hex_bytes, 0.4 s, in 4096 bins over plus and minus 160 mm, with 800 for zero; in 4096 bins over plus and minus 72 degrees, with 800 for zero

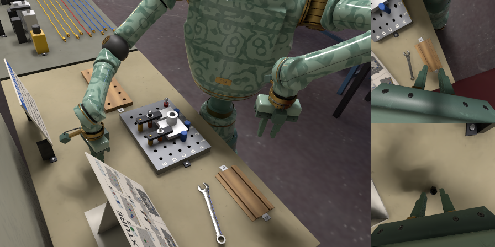R -224 786 614, -1 100 0, -65 -1 76, 33. L 296 570 577, 1 100 0, 100 -1 -8, 27. Base. Camera 1681, 7 69 72, 99 -10 0

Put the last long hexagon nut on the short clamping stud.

8078118FB80280070CB44800800800800800800C0F800800800
